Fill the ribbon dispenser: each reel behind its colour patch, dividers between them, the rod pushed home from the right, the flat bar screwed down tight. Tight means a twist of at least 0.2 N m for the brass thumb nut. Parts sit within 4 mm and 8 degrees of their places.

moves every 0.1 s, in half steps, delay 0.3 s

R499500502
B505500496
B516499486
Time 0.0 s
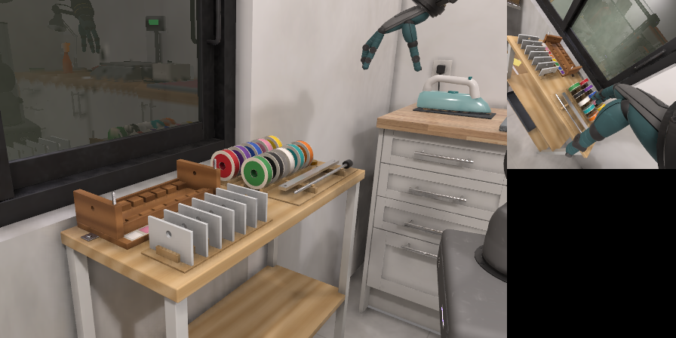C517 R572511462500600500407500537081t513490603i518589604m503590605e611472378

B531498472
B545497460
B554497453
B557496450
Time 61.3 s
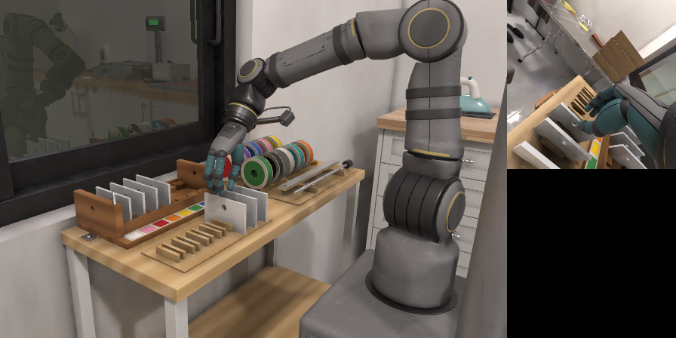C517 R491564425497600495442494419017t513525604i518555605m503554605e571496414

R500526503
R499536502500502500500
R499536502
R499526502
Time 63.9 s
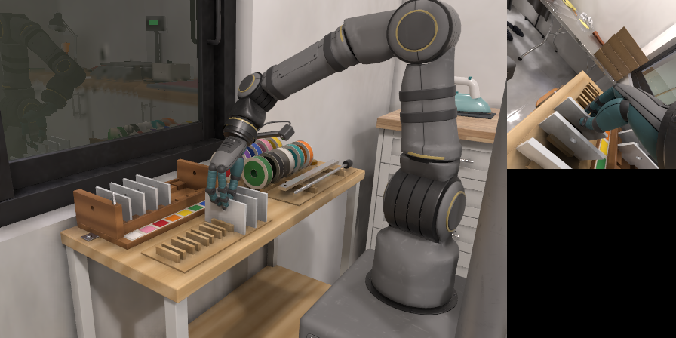C517 R491570425497600495442494419002t513530605i518545606m503544606e565496409

R500494503
R500490503
R499482502
R500474500
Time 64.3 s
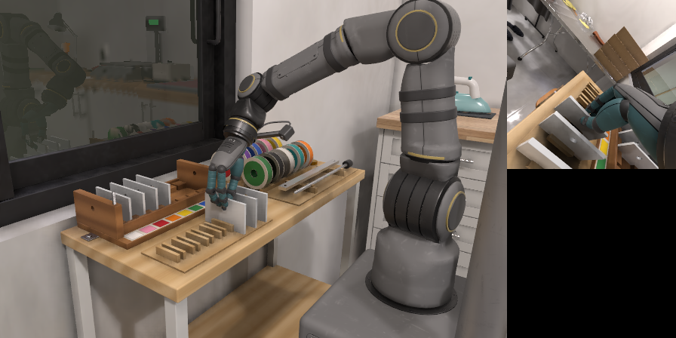C517 R491571425497600495442494419000t513532604i517545605m503544606e565496409

R500464500
R500452503499500502500
R491438511497502503500
R481434521493506505500
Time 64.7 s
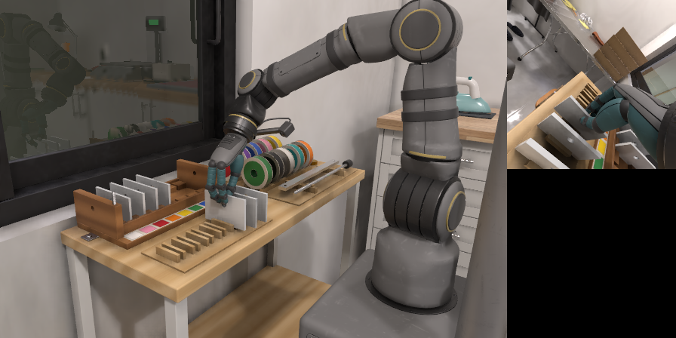C517 R491568425497600495442494419000t513532604i517545605m503544606e567496411

R464446538491510508500e424502439
R449464551487514513500e371514417
R433480564485518516500e347530429
R418492580481522521500e345546473
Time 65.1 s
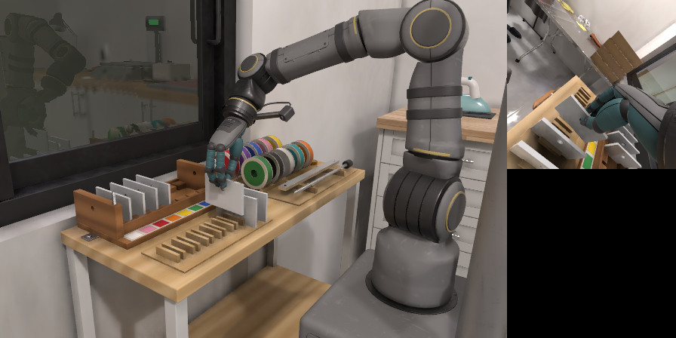C517 R490560426495600494441493420000t513532604i517545605m503544606e571496414

R405502596478526524500e355558517
R399508606474528526500e372566551
R401516605474528526500e395570567
R422534584478522521500
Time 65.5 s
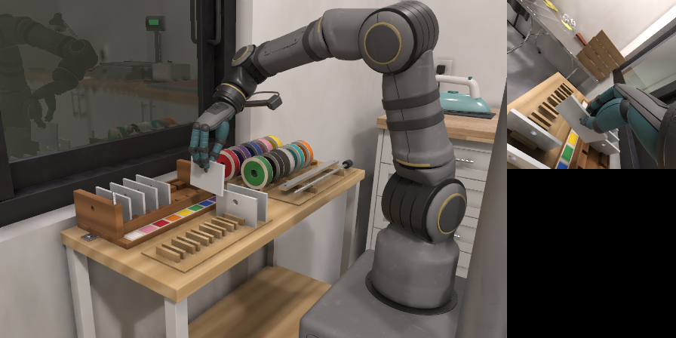C517 R481555434488598488435483426000t513532604i517545605m503544606e551499403

R449550557486516514500
R473544530492510509500
hold
hold
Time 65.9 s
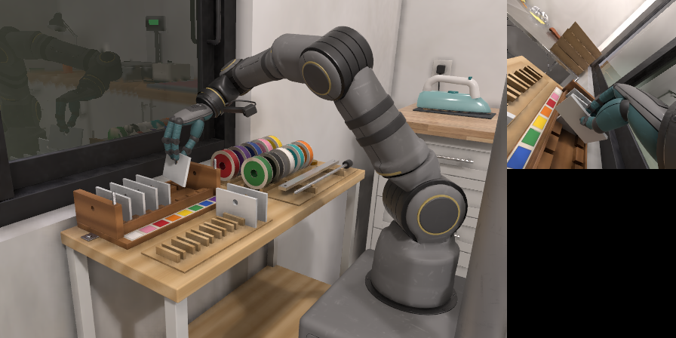C517 R465557449474594478429466439000t513532604i517545605m503544605e533510411

R500502503
hold
R502500501
R502500501500498500500
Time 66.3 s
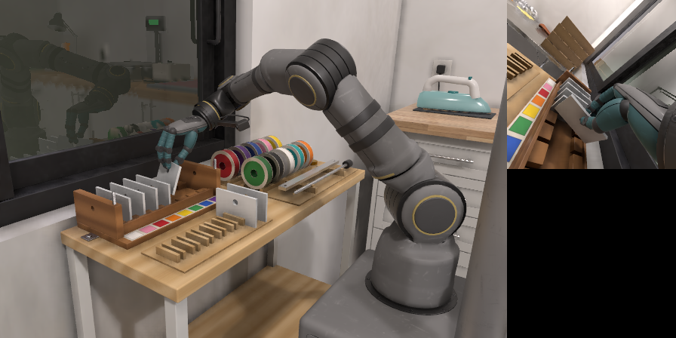C517 R462562453469592476428461443000t513532604i517545605m503544605e529513414

R500504500503492503500
R499508502505486507500
R499512502507480508500
R499514502505484507500
R499516502
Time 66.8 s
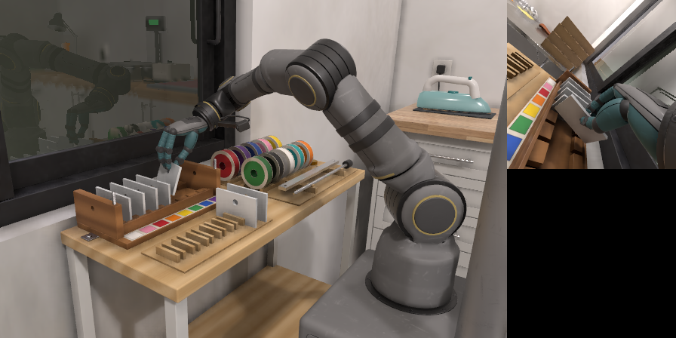C517 R462562453469592476428461442000t513532604i517545605m503544605e529513414

R500512500502492501500t499512496
R499508502500492500500
R499504504500480500500
R496502505500468500500
